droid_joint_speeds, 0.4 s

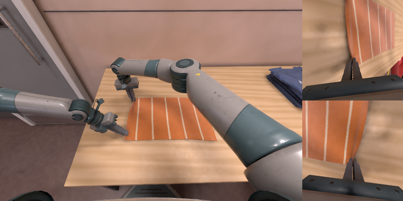R joints 81 -12 -103 51 86 -84 -116, 656 118 815, 0 -15 -99, 0 99 -15, 4. L joints 87 55 -124 130 71 -31 77, 414 139 823, 1 -56 -83, 1 -83 56, 3. Torso joints 713. Base. Head 0 50. Camera 132 3 1433, 64 0 -77, 0 -100 0

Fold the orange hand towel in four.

[0.02, 0.02, 0.01, 0.03, 0.01, -0.01, 0.01, 1.00, 0.04, -0.04, 0.03, 0.04, -0.04, -0.10, 0.12, 0.95, 0.000, 0.000, 0.000, 0.000, 0.00, 0.00]
